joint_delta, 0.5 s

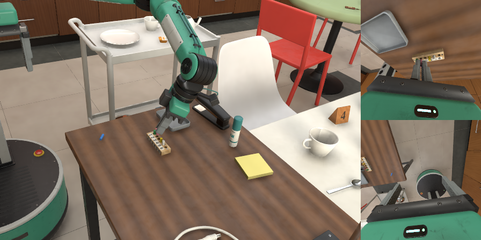R joints 112 3 -96 77 -68 90 -106, 568 104 1058, 0 0 -100, 0 -100 0, 110. L joints 90 59 -105 70 118 -85 -113, 611 463 825, -21 -36 -91, 87 -50 0, 5. Torso joints 550. Camera 1239 84 1386, -66 47 -58, 52 85 8

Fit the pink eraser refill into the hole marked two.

L492499501503500507502495
